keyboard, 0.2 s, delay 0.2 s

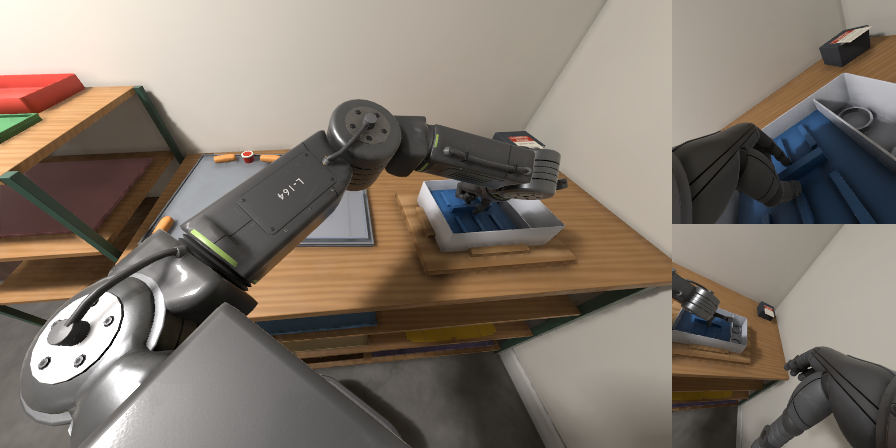R 453 84 41, 0 100 0, 54 0 84, 81, tips 13 -10 103, 18 89 104, 3 90 105, -11 90 102, -24 88 86. L 341 391 408, 14 99 5, 13 3 -99, 12, tips 13 -22 105, 13 -56 106, 5 -37 59, -9 -33 52, -18 -33 47. Base. Head 33 48. Camera 473, 0 75 66, 100 0 0

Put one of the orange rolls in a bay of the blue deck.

L> a2 r21 w1 x1 ring 0 0 2 little 0 0 1
